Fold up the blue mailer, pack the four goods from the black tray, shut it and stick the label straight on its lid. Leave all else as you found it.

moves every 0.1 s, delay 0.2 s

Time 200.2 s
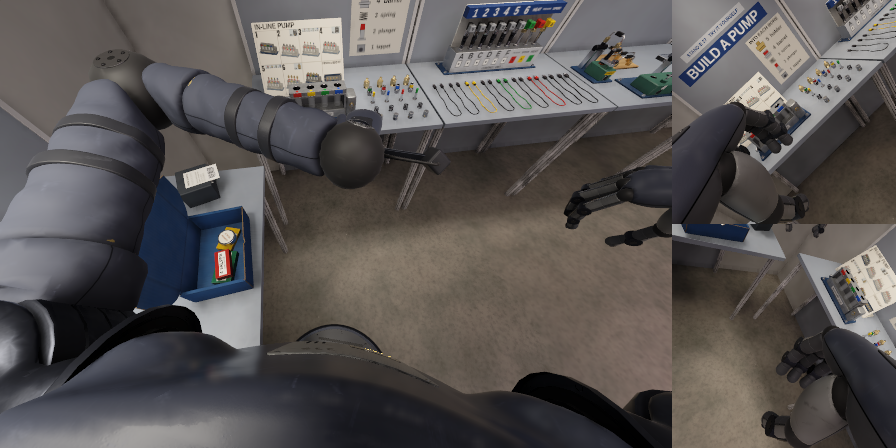C559 R605578295500600500423500564040t515519624i521574625m504574625r488575622l473577609e634534204 L517579342506593537485537409052t514487625i524420626m506420626r490460566l478461559e434542331

B508500500
B517500501
B526500501
B533500501
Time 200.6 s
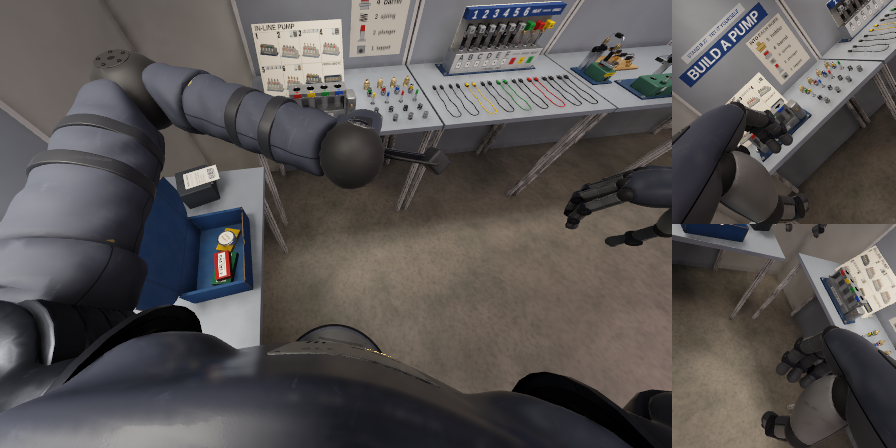C559 R605577296500600500423500564040t515519624i521574625m504574625r488575622l473577609e635534206 L517579343506593537485538409052t514487625i524420626m506420626r490460566l478461559e434542332

B540500502
B547500503
B554500503
B559500503
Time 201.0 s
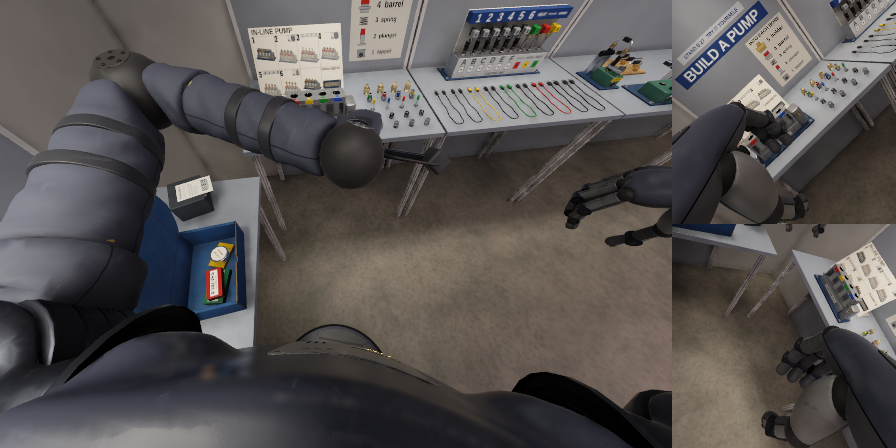C559 R605578295500600500423500564040t515519624i521574625m504574625r488575622l473577609e634534202 L517579342506593537485538409052t514487625i524420626m506420626r490460566l478461559e434542328

B563500503
B566500503
B568500504
B570500504
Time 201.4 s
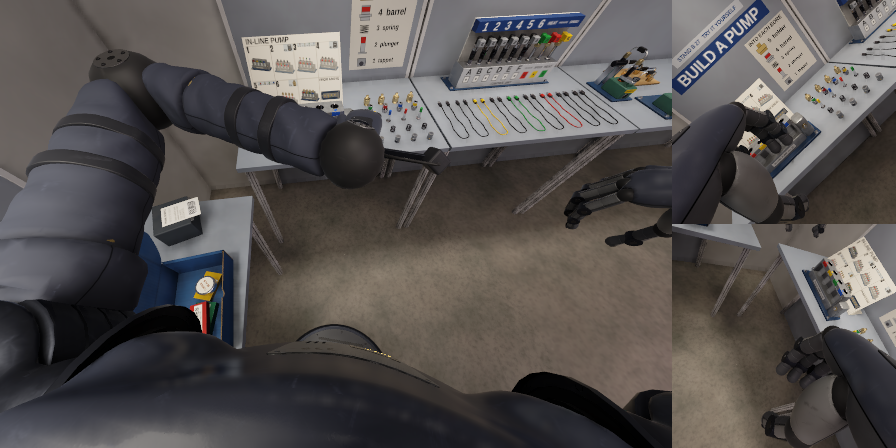C559 R605578295500600500423500564040t515519624i521574625m504574625r488575622l473577609e634534201 L517579342506593537485538409052t514487625i524420626m506420626r490460566l478461559e433542327

B570500504
B570500503
B568500503
B565500503
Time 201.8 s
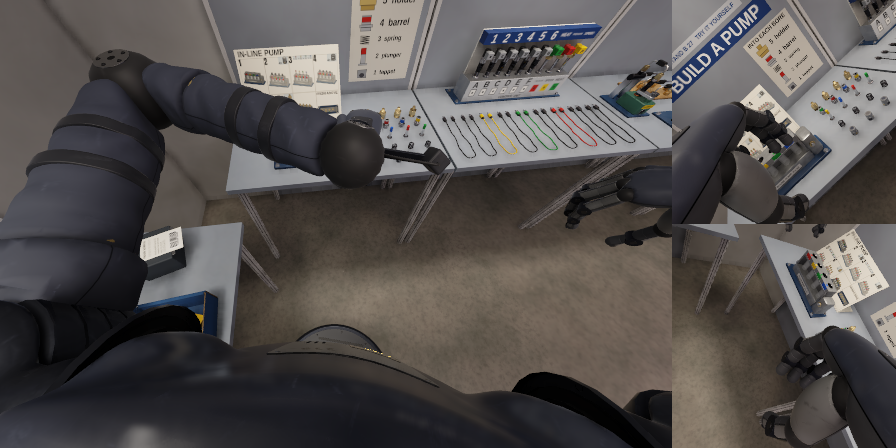C559 R605578295500600500423500564040t515519624i521574625m504574625r488575622l473577609e634534204 L517579342506593537485537409052t514487625i524420626m506420626r490460566l478461559e434542330

B561500504
B557501503
B551500503
B545500501
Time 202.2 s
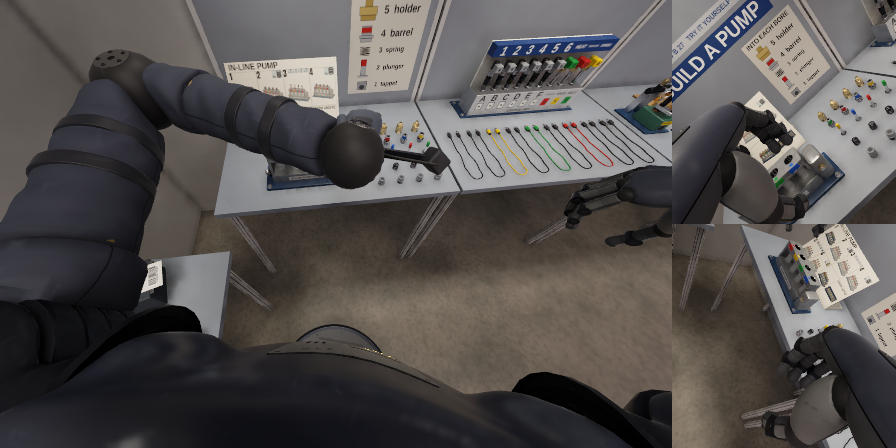C559 R605578295500600500423500564040t515519624i521574625m504574625r488575622l473577609e634534201 L517579342506593537484537409052t514487625i524420626m506420626r490460566l478461559e433542327

B538500501
B531500502
B523500501
B514500500
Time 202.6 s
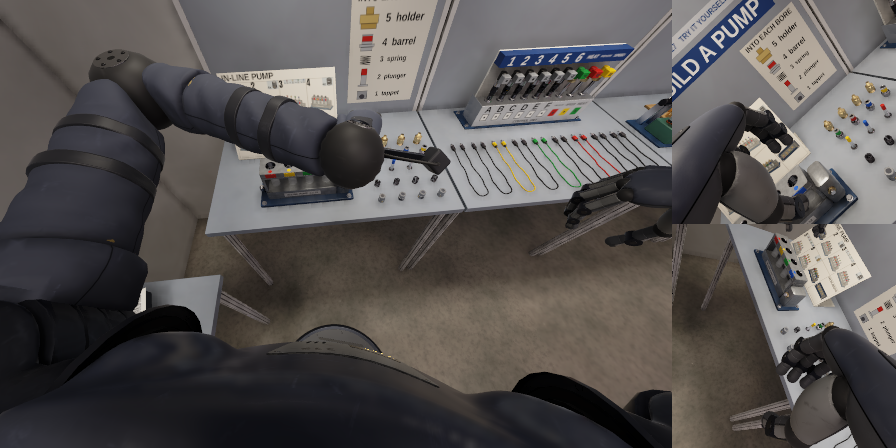C559 R605578295500600500423500564040t515519624i521574625m504574625r488575622l473577609e634534202 L516580342506593537484537408052t514487625i524420626m506420626r490460566l478461559e434542328

B506500500
B501500502
B499500507
B499500513
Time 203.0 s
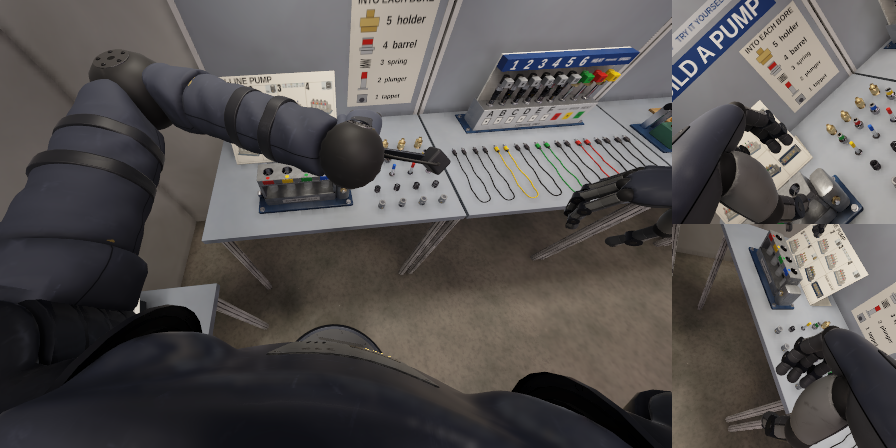C559 R605578295500600500423500564040t515519624i521574625m504574625r488575622l473577609e634534204 L517580342506593537485537408052t514487625i524420626m506420626r490460566l478461559e434542330

B500500519
B501500525
R499500502 L499500501 B500500531
B500500536
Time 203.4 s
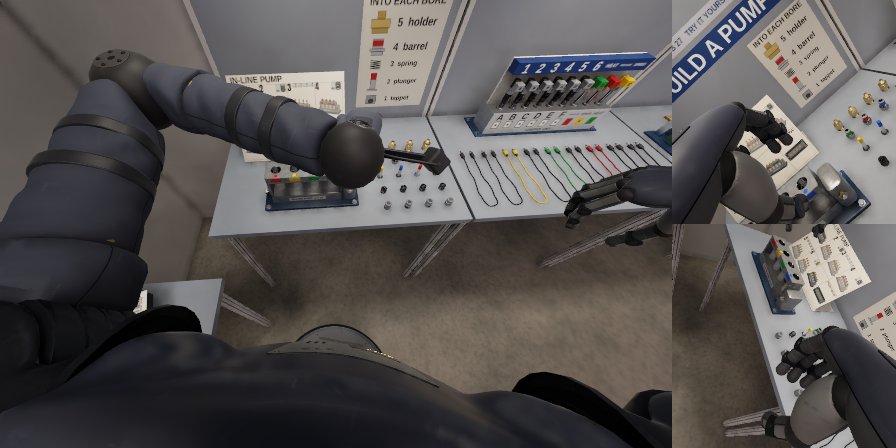C559 R605578295500600500423500564040t515519624i521574625m504574625r488575622l473577609e634534203 L517579342506593537485538409052t514487625i524420626m506420626r490460566l478461559e435542331

B500500540
B500500545
L499500501 B500500550
B500500555
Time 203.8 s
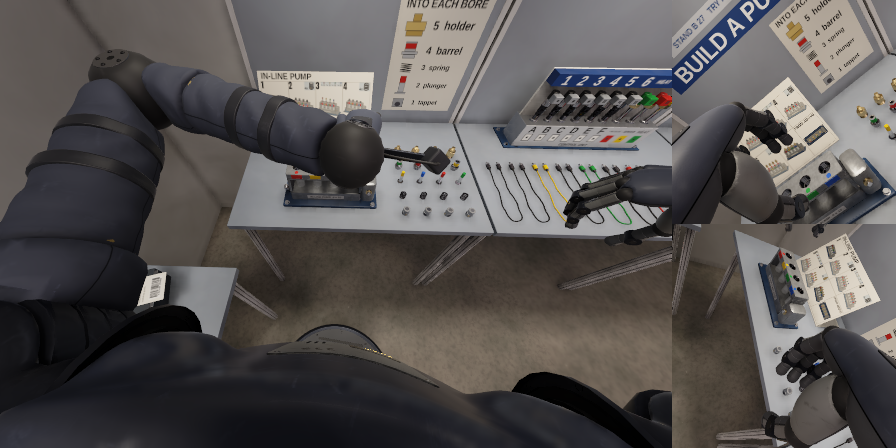C559 R605578296500600500423500564040t515519624i521574625m504574625r488575622l473577609e634535203 L516579342506593537485538409052t514487625i524420626m506420626r490460566l478461559e436542332

B500500559
L499500499 B500500564
L499500499 B500500567
R499500500 B500500570
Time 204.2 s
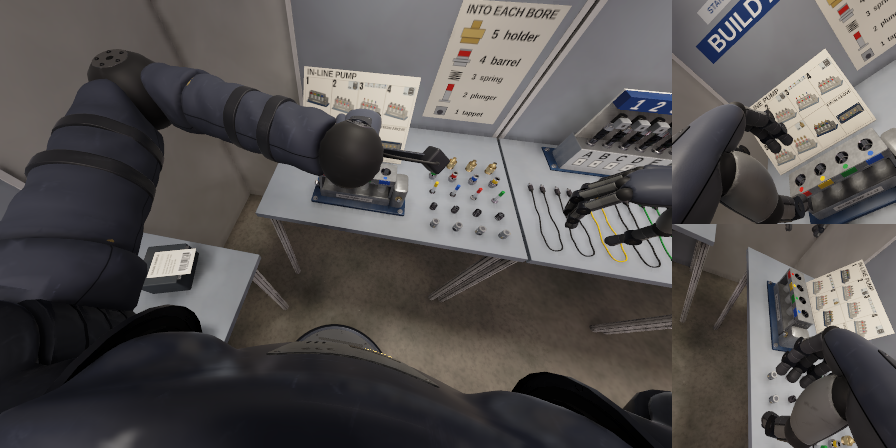C559 R605578296500600500423500564040t515519624i521574625m504574625r488575622l473577609e634535201 L516579342506593537485537409052t514487625i524420626m506420626r490460566l478461559e436542332

B500500573
L499500500 B500500577
R499499500 B500500579
B500500581
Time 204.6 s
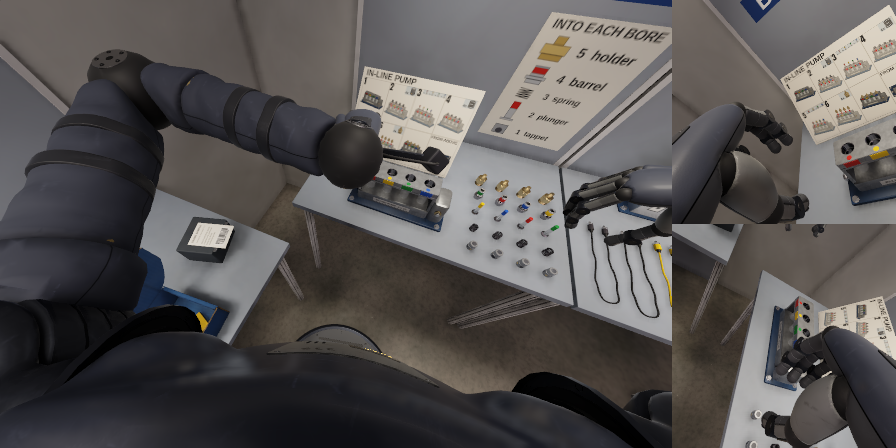C559 R605578296500600500423500564040t515519624i521574625m504574625r488575622l473577609e634535201 L516579342506593537485537409052t514487625i524420626m506420626r490460566l478461559e437542332

B500500583
B500500584
B500500585
B500500585
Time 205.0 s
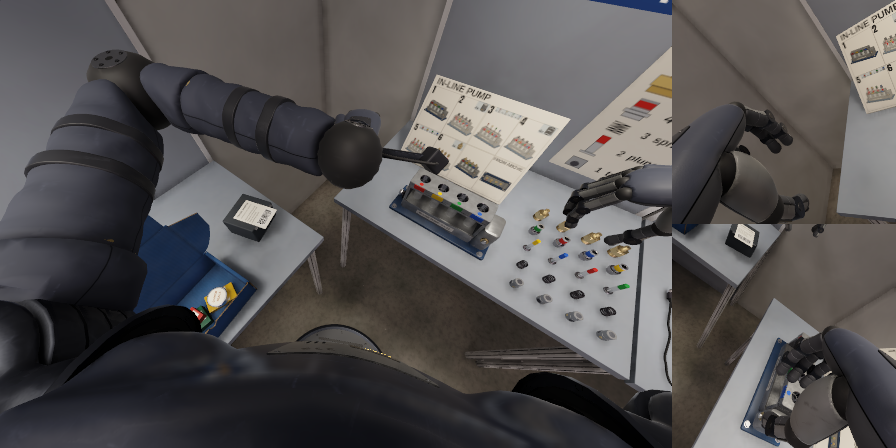C559 R605577296500600500423500564040t515519624i521574625m504574625r488575622l473577609e634535200 L516579342506593537485537409052t514487625i524420626m506420626r490460566l478461559e437542332

R499500500 B500500586
B500500586
B500500585
B500500584
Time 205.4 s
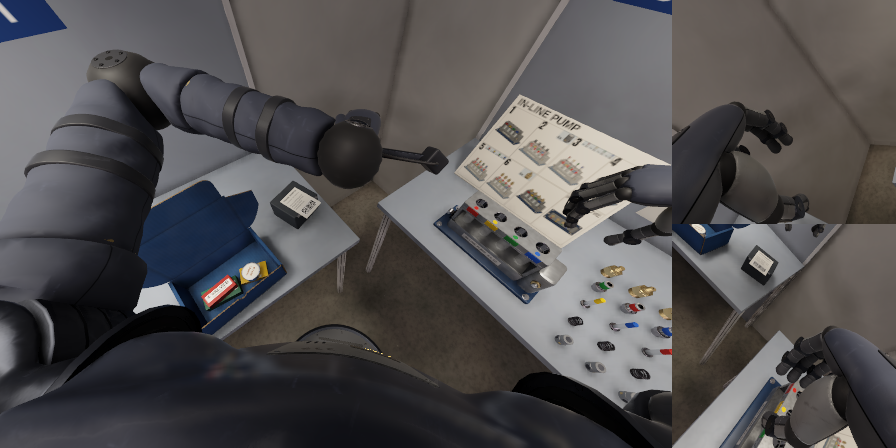C559 R605578296500600500423500564040t515519624i521574625m504574625r488575622l473577609e635535205 L516579342506593537484537409052t514487625i524420626m506420626r490460566l478461559e433542330

B500500583
B500500581
B500500579
B500500576
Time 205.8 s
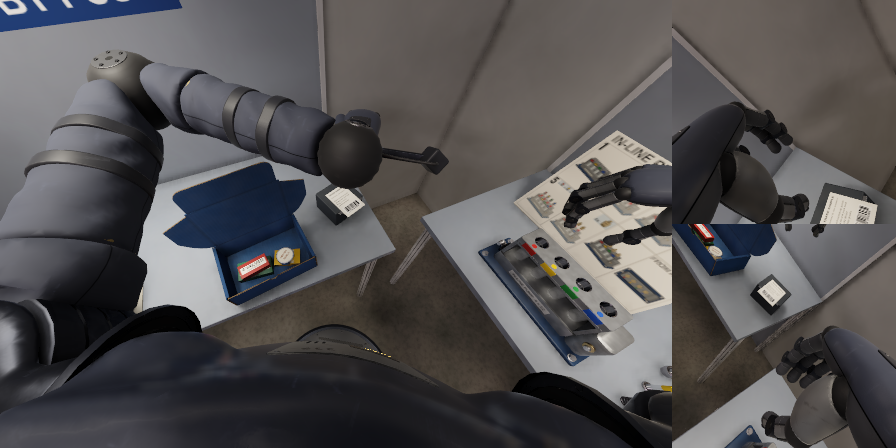C559 R605578296500600500423500564040t515519624i521574625m504574625r488575622l473577609e635535205 L516579342506593537484537409052t514487625i524420626m506420626r490460566l478461559e433542330

B500500573
B500500570
B500500567
B500500563
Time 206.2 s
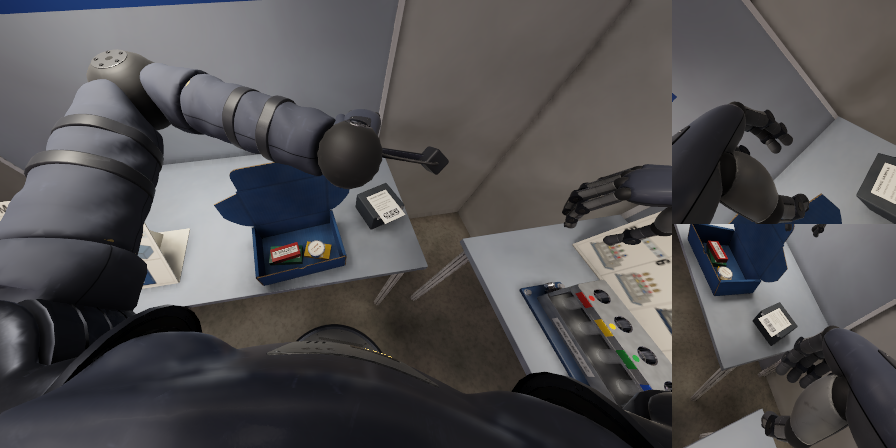C559 R605578296500600500423500564040t515519624i521574625m504574625r488575622l473577609e634535201 L516579342506593537485537409052t514487625i524420626m506420626r490460566l478461559e436542332

R500500499 B501500558
B501500554
L501500500 B500500550
B499500545
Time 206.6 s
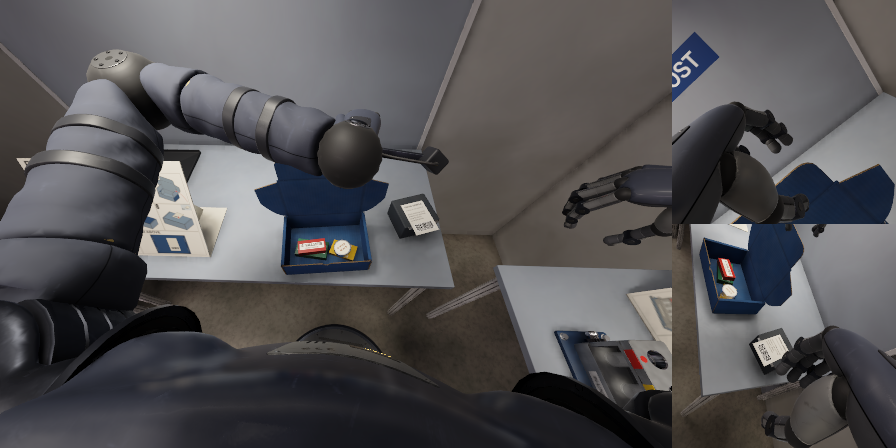C559 R605578296500600500423500564040t515519624i521574625m504574625r488575622l473577609e634535202 L516579342506593537485537409052t514487625i524420626m506420626r490460566l478461559e436542332

R501499499 B500500540
B500500535
B500500529
B500500524
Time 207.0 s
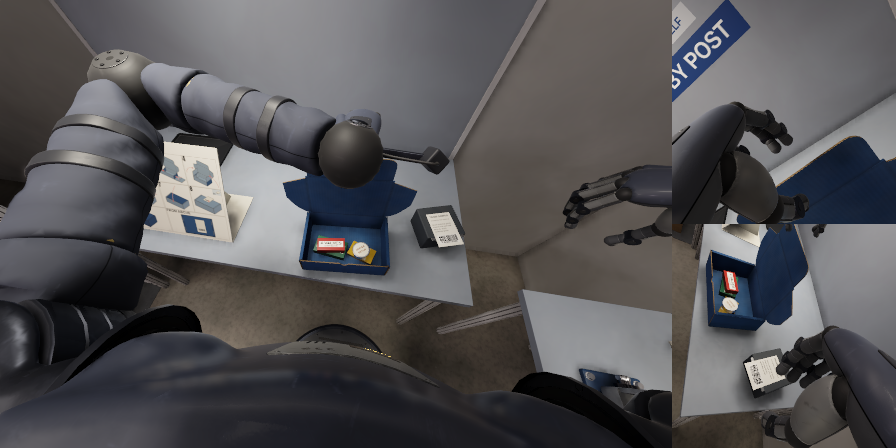C559 R605577296500600500423500564040t515519624i521574625m504574625r488575622l473577609e634535203 L516579342506593537485538409052t514487625i524420626m506420626r490460566l478461559e435542332

R500500499 B500500518
R500500498 L501500499 B500500513
B500500507
hold
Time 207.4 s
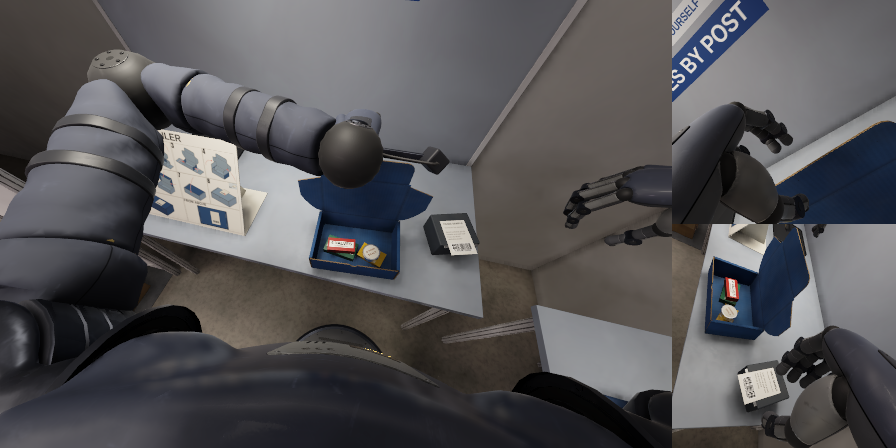C559 R605578295500600500423500564040t515519624i521574625m504574625r488575622l473577609e634534204 L516579342506593537484537409052t514487625i524420626m506420626r490460566l478461559e434542330

hold
hold
L498505505t501492500i500508500m500508500
L497510510501500500500t501488500i500512500m500513500
L496513511t500488500i500512500
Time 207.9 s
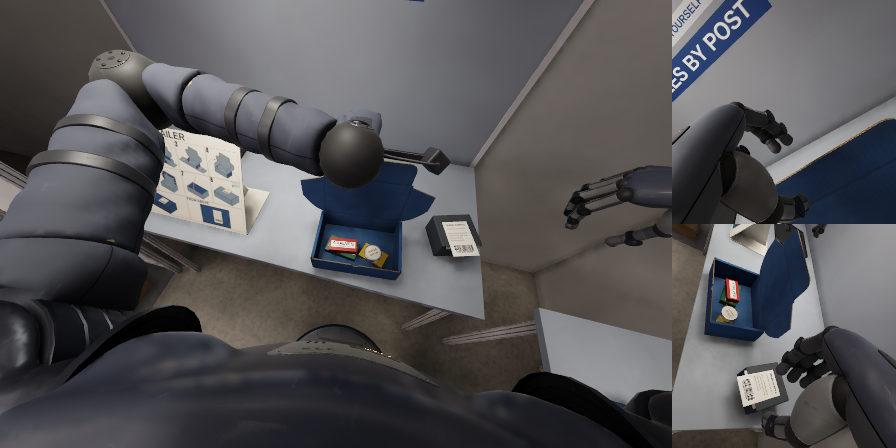C559 R605578295500600500423500564040t515519624i521574625m504574625r488575622l473577609e634534204 L516579342506593537485537409052t514487625i524420626m506420626r490460566l478461559e434542331

L497514511501500500500t500496499i499503499m500502499
L499515509502500499500t500499500i500502500m500502500
L500514506503500499500t500499500i500502500m500502500
L500513505503500500500t500494499i500505499m500505499r500499499l501500499
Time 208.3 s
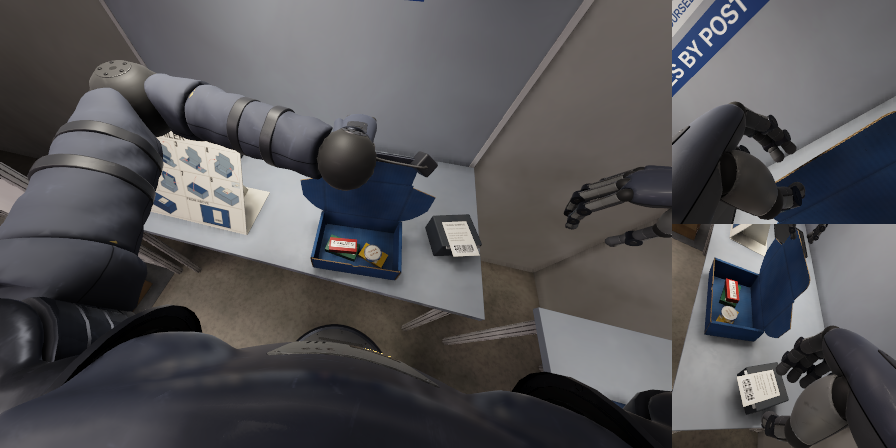C559 R605577295500600500423500564040t515519624i521574625m504574625r488575622l473577609e634534204 L515585347506592538484538409029t515475624i524432626m506431625r490460566l478461559e431546330

L501510504502500500500t500499500i500501500m500501500r499500500l501500500
L501506502t500499500m500499500
L499502501r500500501
L499500500
